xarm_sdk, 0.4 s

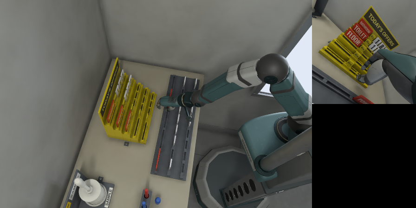R 340 501 113, 16 17 -97, 44 87 22, 10, tips 16 29 124, 15 65 125, 6 43 74. Base. Camera -200 691 1245, 45 -13 -88, -22 -98 3
arm.set_servo_cartesian([340.5, 501.0, 112.9, 167.2, 3.6, 152.5])
arm.set_gripper_position(88)
arm.move_thumb(15.6, 29.0, 124.5)
arm.move_index(15.2, 64.6, 125.5)
arm.move_middle(6.4, 43.3, 74.0)
base.move(0.0, 0.0, 0.0)

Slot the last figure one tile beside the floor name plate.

arm.set_servo_cartesian([355.1, 419.1, 85.9, 172.0, 10.7, 154.4])
arm.move_thumb(15.7, 29.1, 124.5)
arm.move_index(15.6, 64.5, 125.3)
arm.move_middle(6.3, 43.5, 74.3)
